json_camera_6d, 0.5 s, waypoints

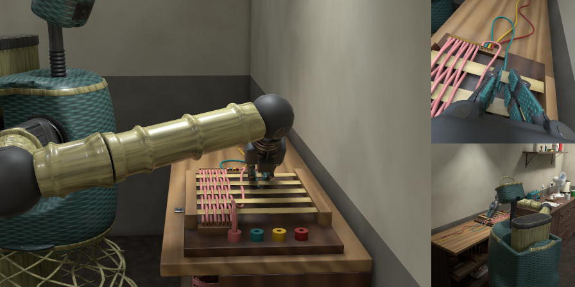R 98 68 1224, -4 51 86, 100 -2 5, 16. Base. Camera 432, 0 -97 -26
{"arm": {"position": [0.098, 0.068, 1.224], "rotation": [-0.039, -0.857, 0.514, 0.999, -0.015, 0.051], "gripper": 0.016}, "base": [0.000, 0.000, 0.000]}

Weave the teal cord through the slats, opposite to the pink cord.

{"arm": {"position": [0.098, 0.071, 1.227], "rotation": [-0.038, -0.859, 0.511, 0.999, -0.015, 0.049], "gripper": 0.008}, "base": [0.000, 0.000, 0.001]}
